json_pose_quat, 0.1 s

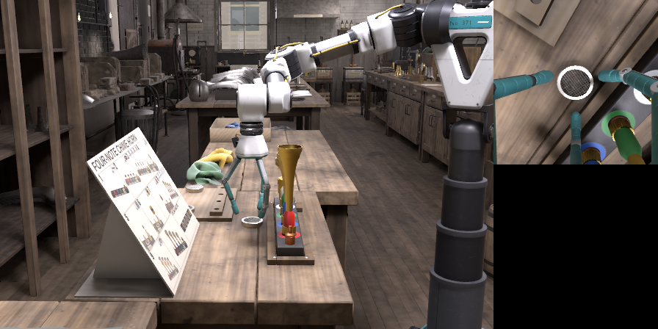R 571 -335 43, 0 1 -100, -70 71 1, 69, tips 0 -41 199, 36 20 200, -35 21 199. Base. Camera 1578 600 471, -71 -67 -22, -69 73 -1
{"arm": {"position": [0.571, -0.335, 0.043], "rotation": [0.000, -0.380, 0.925, 0.003], "gripper": 0.069, "thumb": [0.000, -0.041, 0.199], "index": [0.036, 0.020, 0.200], "middle": [-0.035, 0.021, 0.199]}, "base": [0.000, 0.000, 0.000]}

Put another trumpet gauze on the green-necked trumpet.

{"arm": {"position": [0.571, -0.335, 0.036], "rotation": [0.001, -0.380, 0.925, -0.002], "index": [0.035, 0.020, 0.200], "middle": [-0.036, 0.021, 0.199]}}
